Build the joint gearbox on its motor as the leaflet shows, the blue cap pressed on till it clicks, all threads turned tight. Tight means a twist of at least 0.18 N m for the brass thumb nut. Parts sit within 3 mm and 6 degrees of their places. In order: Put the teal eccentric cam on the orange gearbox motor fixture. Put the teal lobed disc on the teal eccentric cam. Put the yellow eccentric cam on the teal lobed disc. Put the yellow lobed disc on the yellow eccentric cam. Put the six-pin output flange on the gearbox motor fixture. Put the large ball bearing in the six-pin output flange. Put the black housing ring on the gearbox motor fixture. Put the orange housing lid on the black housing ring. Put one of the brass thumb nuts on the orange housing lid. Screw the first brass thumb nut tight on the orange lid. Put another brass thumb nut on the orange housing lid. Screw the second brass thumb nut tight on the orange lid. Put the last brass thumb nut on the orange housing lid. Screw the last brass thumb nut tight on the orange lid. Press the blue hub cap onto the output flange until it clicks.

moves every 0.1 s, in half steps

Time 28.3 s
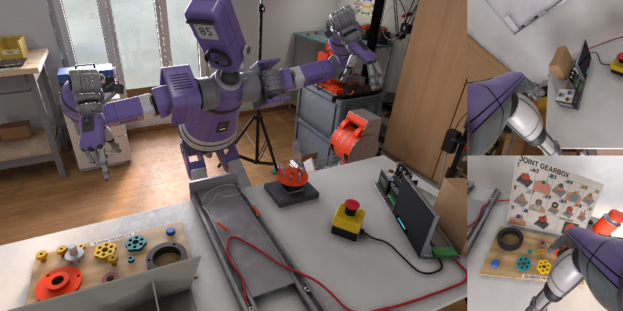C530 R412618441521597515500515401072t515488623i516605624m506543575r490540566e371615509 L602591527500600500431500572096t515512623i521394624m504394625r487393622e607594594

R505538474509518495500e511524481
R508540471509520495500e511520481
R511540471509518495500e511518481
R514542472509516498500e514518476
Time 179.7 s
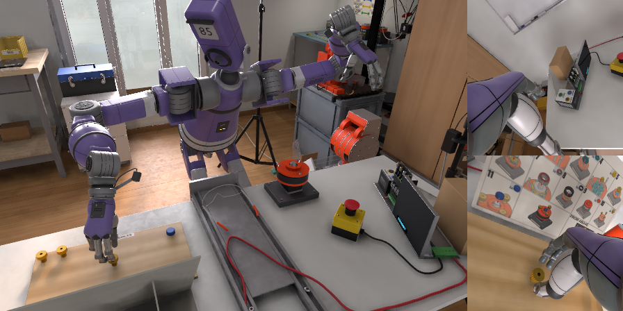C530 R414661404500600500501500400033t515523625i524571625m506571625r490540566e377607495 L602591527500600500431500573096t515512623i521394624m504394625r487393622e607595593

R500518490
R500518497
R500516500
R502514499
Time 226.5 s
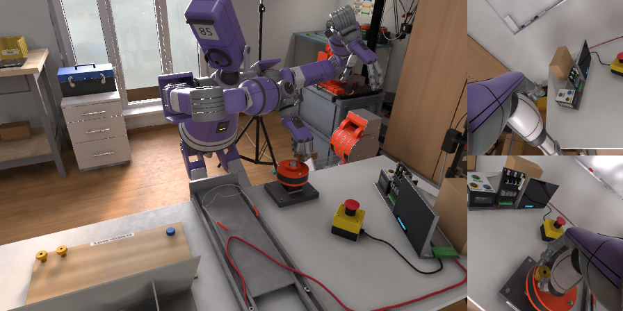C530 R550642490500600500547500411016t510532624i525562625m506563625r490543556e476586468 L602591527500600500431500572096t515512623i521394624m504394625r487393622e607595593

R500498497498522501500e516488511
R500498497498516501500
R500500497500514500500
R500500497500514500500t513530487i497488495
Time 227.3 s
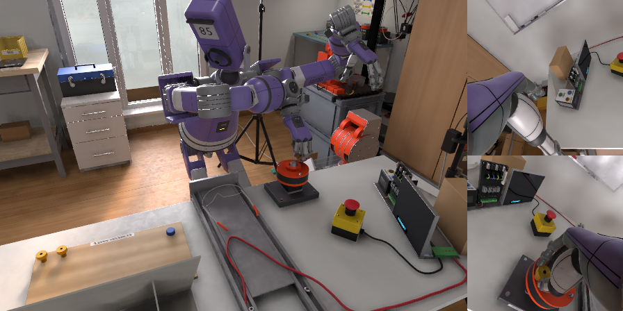C530 R550642490500600500534500406016t511532624i525563624m506563625r490543556e480585471 L602591527500600500431500573096t515512623i521394624m504394625r487393622e607594594

hold
hold
hold
R503500498500512500500
R505498496500522500500t514530487i496486495
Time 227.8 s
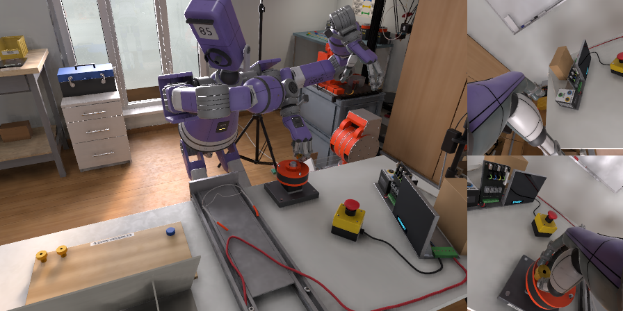C530 R550642490500600500533500405017t511531624i525563624m506563625r490543556e480585471 L602591527500600500431500573096t515512623i521394624m504394625r487393622e607594594

R505498496500518500500
R503498498500510500500
hold
Rt515531487i498487496
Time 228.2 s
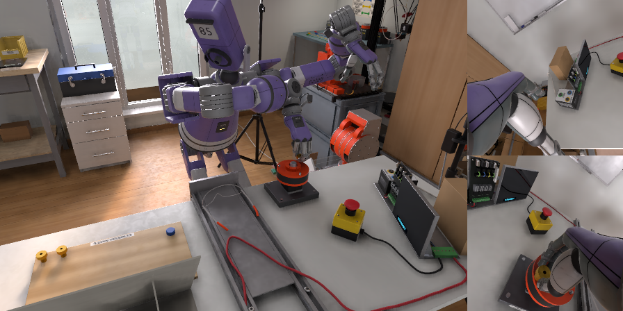C530 R550642490500600500525500403017t511531624i523563624m506563625r490543556e482585472 L602591527500600500431500573096t515512623i521394624m504394625r487393622e607594594

R500500500500500500500
hold
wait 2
R500500500500500500500
hold
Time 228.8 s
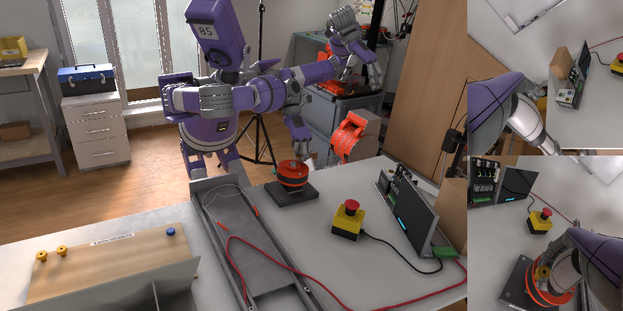C530 R550642490500600500526500403017t513531624i524563625m506563625r490543556e482585471 L602591527500600500431500573096t515512623i521394624m504394625r487393622e607594594

hold
Rt514531487i497486495
Rt513530488m499487494
Rt507515496i499493498m499494498
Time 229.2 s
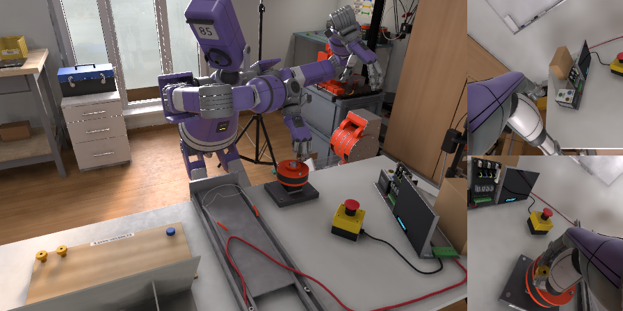C530 R550642490500600500526500404017t519531624i523563625m506563625r490543556e482585471 L602591527500600500431500572096t515512623i521394624m504394625r487393622e607594594

Rt495500500i501500500m501500500
Rt494499500i500501500m501501500
Rt496498499i500502500m501501500
Rt497498499i499503500m500502500
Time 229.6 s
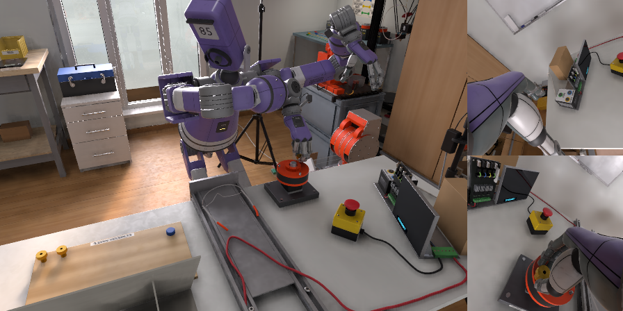C530 R550642490500600500526500403022t514528624i524565625m507565625r490543556e482585471 L602591527500600500431500573096t515512623i521394624m504394625r487393622e607594594

Rt499498499i500503500m500503500
Rt500494500i500506500m500506500r500499504
Rt501496500i500504500m500504500r500498506
Ri500502500r500498507
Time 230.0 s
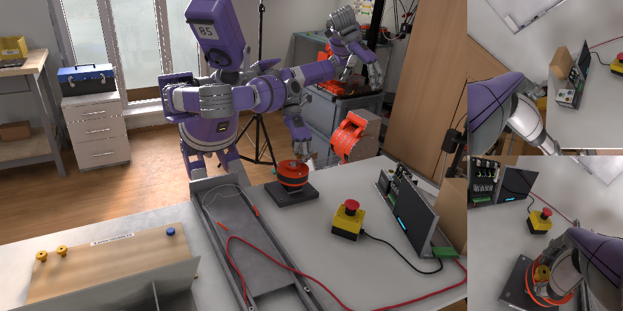C530 R550642490500600500526500403032t514523624i524570625m507570625r490541561e482585471 L602591527500600500431500573096t515512623i521394624m504394625r487393622e607594594

Rr500499505
R502490499500502500500r500500504
R503474498i500501500
R483458488500502500500e478472497
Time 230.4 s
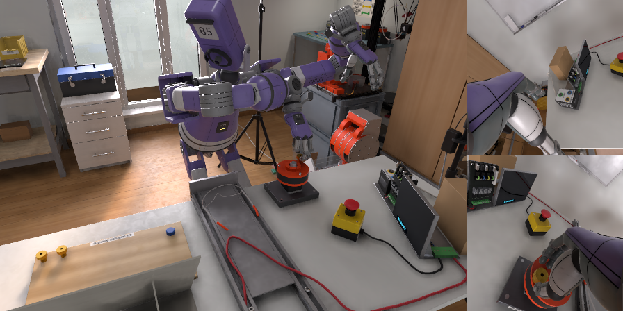C530 R550638490500600500525500403032t514523624i524571625m507570625r490541565e482584472 L602591527500600500431500573096t515512623i521394624m504394625r487393622e607594594

R448452475500502500500m500501500e441446490
R414458460500504500500e409450477
R392478452500506500500e392478468
R380492446501508502500e376498464
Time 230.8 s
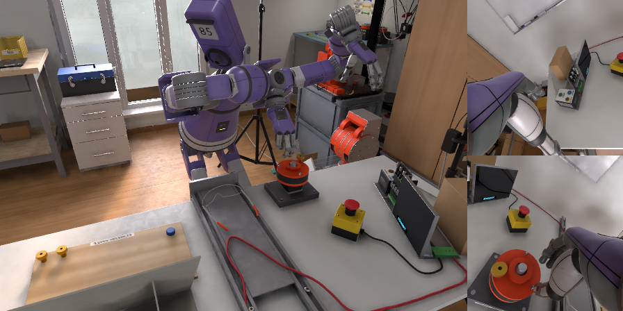C530 R532632482501600500522500402033t514523624i524571625m507571625r490541566e465576467 L602591527500600500431500573096t515512623i521394624m504394625r487393622e607595594

R378500447501508502500e372506472
R378500447501510502500e367512482
R381500448498510501500e365516493
R380502446500512503500e364522504
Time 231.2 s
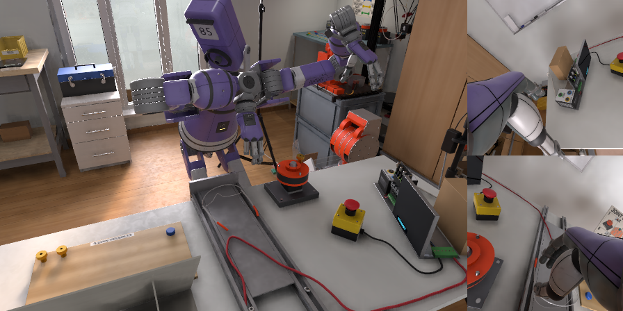C530 R507631471501600500515500401033t514523624i524571625m507571625r490541566e438578463 L602591527500600500431500573096t515512623i521394624m504394625r487393622e607595594

R378502447501512502500e361526519
R378500447501512502500e359530533
R378500447498512501500e363546542
R381500448498514501500
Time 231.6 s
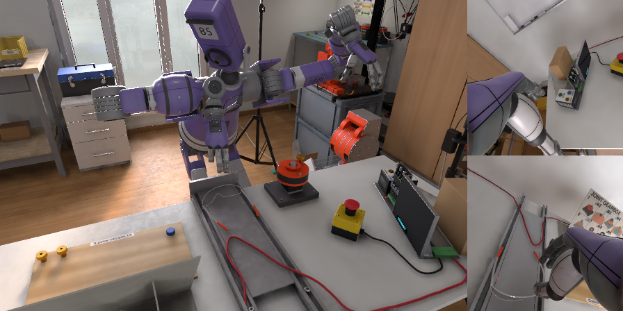C530 R482632460500600500506500400033t514523624i524571625m507571625r490541566e409585469 L602591527500600500431500573096t515512623i521394624m504394625r487393622e607594594

R380500446501514502500
R380500446501514502500
R380500446498514501500
R380500446498514501500
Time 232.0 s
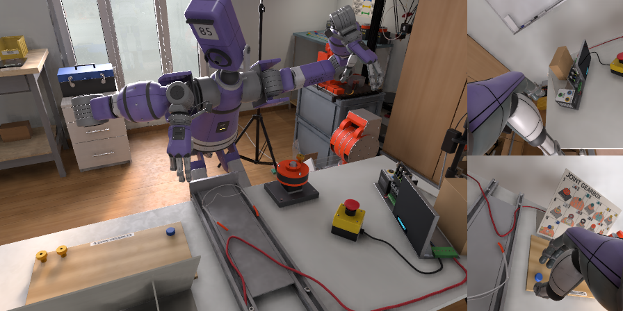C530 R457632449500600500497500400033t514523624i524571625m507571625r490541566e386596485 L602591527500600500431500573096t515512623i521394624m504394625r487393622e607594594

R380500446498514501500
R381500448500514500500
R381500448500514500500
R381500448498514501500
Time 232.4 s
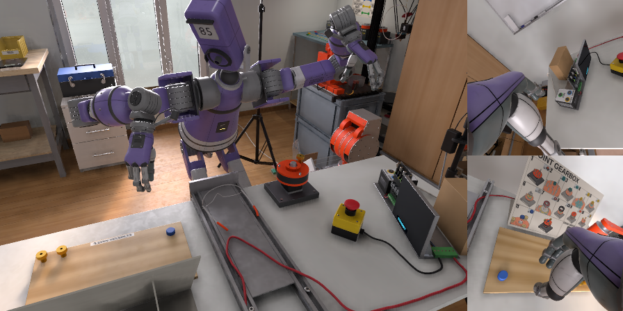C530 R431632438501600501487501401033t514523624i524571625m507571625r490541566e374604501 L602591527500600500431500573096t515512623i521394624m504394625r487393622e607594594

R381500448498512501500
R381500448498512501500e485520537 Le502500499
R381500448498512501500e491518525
R380500446498512501500e494512515
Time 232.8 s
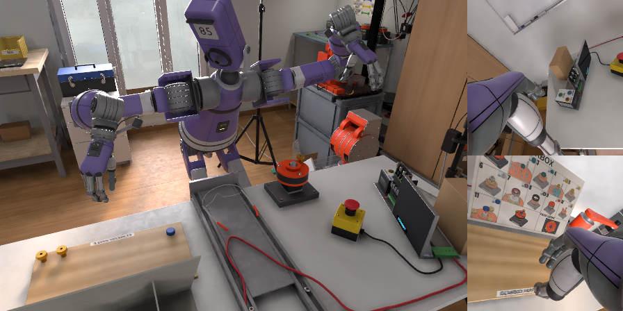C530 R406632427500600500478500402033t514523624i524571625m507571625r490541566e370608509 L602591527500600500431500573096t515512623i521394624m504394625r487393622e607595593

R380500446500512500500e498504507
R381500448500510500500
R383502447498510501500
R388522450498508501500
